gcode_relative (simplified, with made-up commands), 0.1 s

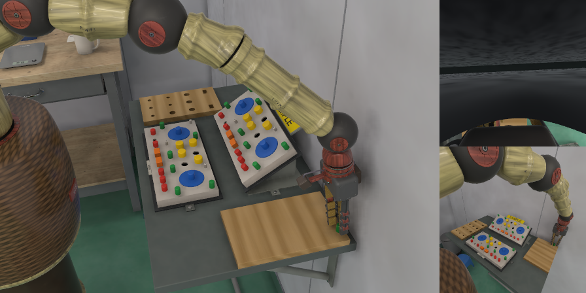R 846 -89 48, 15 3 -99, 17 -99 0, 26. Base. Camera 547 -825 848, 2 80 -60, 100 -6 -4

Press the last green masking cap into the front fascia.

G4 P0
